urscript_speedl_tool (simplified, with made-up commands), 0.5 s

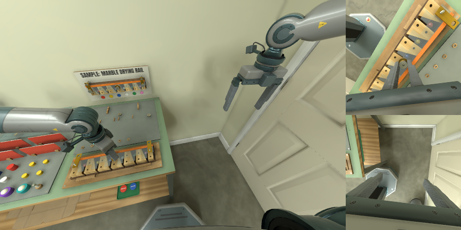R 290 321 362, 0 100 0, 100 0 7, 128. L -289 537 248, 0 100 0, -83 0 56, 25. Base. Camera 597, 0 72 70, 100 0 0

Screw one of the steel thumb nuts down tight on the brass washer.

right: speedl(in_tool([0.000, 0.000, 0.000, 0.00, 0.00, 0.00]), a=5)
right: rq_move(0)
left: speedl(in_tool([0.000, 0.000, 0.000, 0.00, 0.00, 2.07]), a=5)
left: rq_move(255)
set_base([0.000, 0.000, 0.000])
